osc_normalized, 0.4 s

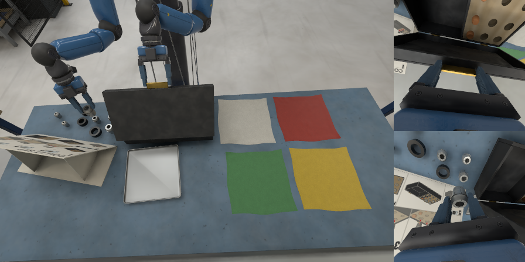R 487 -349 182, 32 12 -94, -34 94 0, 40. L 479 -25 285, 64 -2 -77, 4 100 0, 80. Base. Camera 958 106 788, -46 0 -89, 8 100 -4

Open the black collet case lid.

[0.000, 0.000, 0.000, 0.000, 0.000, 0.000, 0.99, 0.267, -0.006, 0.123, 0.005, 0.074, 0.004, -0.59, 0.000, 0.000, 0.000]
